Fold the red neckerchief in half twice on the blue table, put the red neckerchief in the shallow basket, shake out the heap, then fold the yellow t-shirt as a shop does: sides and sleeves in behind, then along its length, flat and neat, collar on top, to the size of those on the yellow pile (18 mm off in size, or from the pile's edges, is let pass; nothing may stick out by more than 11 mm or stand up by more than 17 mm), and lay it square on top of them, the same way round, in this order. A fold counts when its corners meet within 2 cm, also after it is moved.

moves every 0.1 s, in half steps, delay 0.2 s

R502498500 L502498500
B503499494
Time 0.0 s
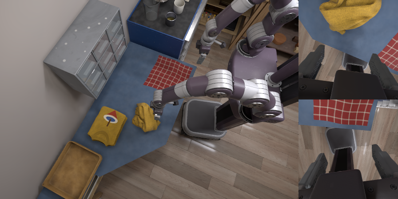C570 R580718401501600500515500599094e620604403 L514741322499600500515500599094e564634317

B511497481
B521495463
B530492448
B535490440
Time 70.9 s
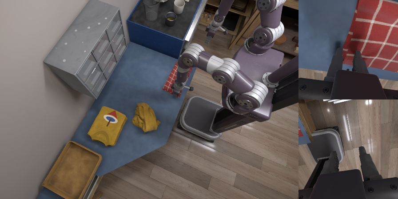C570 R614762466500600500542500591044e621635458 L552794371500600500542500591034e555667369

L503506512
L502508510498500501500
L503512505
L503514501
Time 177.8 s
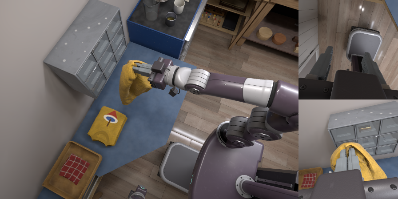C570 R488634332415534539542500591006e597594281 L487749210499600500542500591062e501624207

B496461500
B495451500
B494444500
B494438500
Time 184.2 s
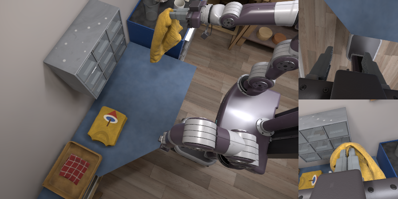C570 R524635396416539539542500591006e633594346 L524749275500600500542500591062e539624272

R494510496492502484500
R496510495492500484500
R497506495494500487500
R498506496495500489500
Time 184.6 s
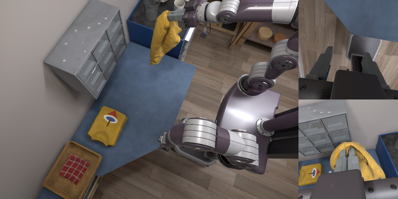C570 R523638395422550537543500590006e630594347 L524749275500600500542500591062e539624272

R498504496497500493500
R499502498498500496500
hold
R504498498
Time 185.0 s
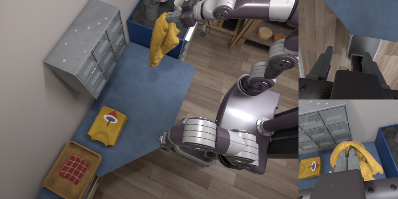C570 R522639394426557535543500591006e628594348 L524749275500600500542500591062e539624272

hold
hold
R502518499498500496500
R500624500491500482500
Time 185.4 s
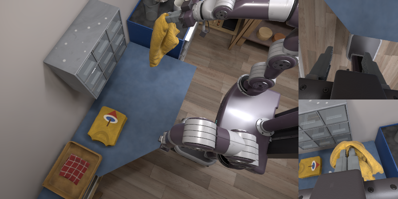C570 R522639394426557535543500591006e628594348 L524749275500600500542500591062e539624272

R500696500487500473500
R501540502497500495500
R504364500509500520500
R511464495503500505500
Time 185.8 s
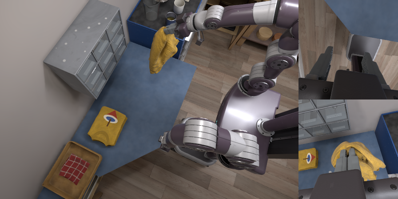C570 R520660395432566532543500590005e620595351 L524749275500600500542500591062e539624272

R510630493491498482500
R498534501497500495500
R495368504509500518500
R504466498502500504500
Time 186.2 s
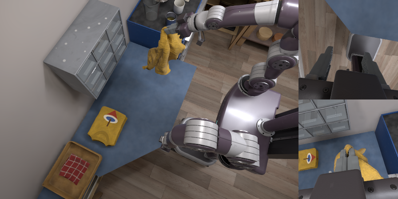C570 R521660394432566532542500591005e620595351 L525749275500600500542500591062e539624271

R511630495491500482500
R503532501498500496500
R499368503509500518500
R507468497502500504500
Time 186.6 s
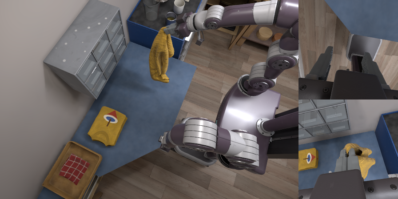C570 R521659395432565532542500591005e620595351 L524749275500600500542500591062e539624271

R508632494491500482500
R500534500498500496500
R499348503510500522500
R510340498509500520500
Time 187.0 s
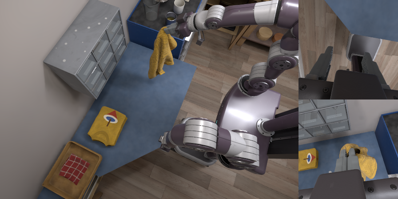C570 R522664394434568532542499591005e620596351 L525749274500600500542500591062e539624271

R513434494
R504492498501500502500
R496504502
hold
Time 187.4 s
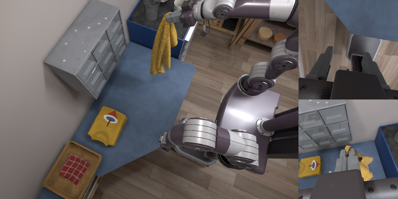C570 R522638394426557535542500591005e628594348 L525749274500600500542500591062e539624271

hold
hold
hold
hold
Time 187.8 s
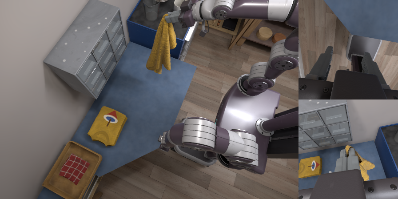C570 R521639394426557535542500591005e628594348 L524749275500600500542500591062e539624272

hold
hold
hold
hold
